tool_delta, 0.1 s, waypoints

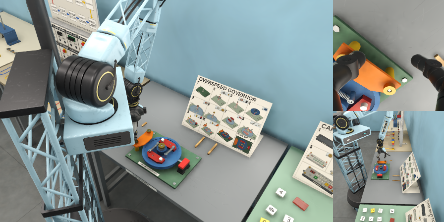R -161 1065 1065, 1 100 0, -3 0 100, 71, tips 0 -48 176, 30 125 157, 0 46 178, -30 123 159. Base. Camera 1151, 0 66 75, 100 0 0

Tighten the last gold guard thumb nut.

R474472501499499499501t500500499m500500500r500503497 B501500500
